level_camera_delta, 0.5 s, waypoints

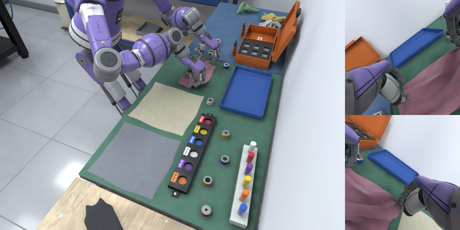R 105 676 846, 3 100 -2, 92 -4 -39, 0, tips 16 42 122, 21 56 125, 4 56 124, -12 52 122. L 181 688 1029, 2 100 0, -92 2 39, 26, tips 14 -27 124, 21 -67 125, 4 -68 125, -13 -68 122. Base. Camera 731, 0 73 68, 100 0 0

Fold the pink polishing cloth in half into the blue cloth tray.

R500501500500500500501t500504499i500496499m500499500r500500500 L498504500500500500511t501507500i500493500m500493500r500493500 B500500500
